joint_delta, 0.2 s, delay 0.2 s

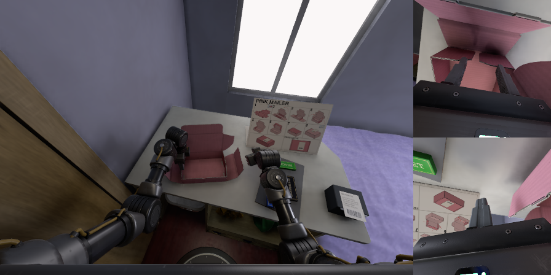R joints 9 3 -8 98 4 -68 -14, 594 -243 103, 63 -1 -77, -24 95 -21, 0. L joints 28 -8 -7 72 -20 -101 -60, 570 126 77, 2 0 -100, 100 1 2, 58. Torso joints 907. Base. Head 0 49. Camera 125 -1 780, 66 0 -75, 0 -100 0

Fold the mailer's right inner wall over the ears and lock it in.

R493430584416483578566500 L499502500475501516499502 T499 B500500500 E501500
